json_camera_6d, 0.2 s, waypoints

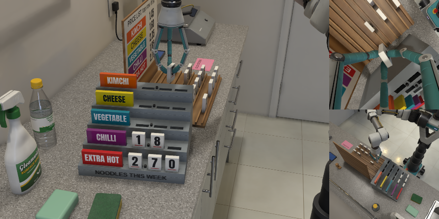R 17 -128 1327, -1 87 49, 4 49 -87, 16, tips 0 -15 198, 12 7 199, -13 8 199. Base. Camera 728, 0 -87 -49
{"arm": {"position": [0.017, -0.128, 1.327], "rotation": [0.999, -0.010, 0.039, 0.039, 0.494, -0.869], "gripper": 0.016, "thumb": [0.000, -0.015, 0.198], "index": [0.012, 0.007, 0.199], "middle": [-0.013, 0.008, 0.199]}, "base": [0.000, 0.000, 0.000]}

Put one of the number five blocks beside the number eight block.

{"arm": {"position": [0.019, -0.153, 1.259], "rotation": [0.956, 0.147, -0.253, -0.292, 0.471, -0.832], "gripper": 0.002, "thumb": [0.000, -0.013, 0.198], "index": [0.005, 0.002, 0.197], "middle": [-0.009, 0.008, 0.199]}, "base": [0.000, 0.000, 0.000]}
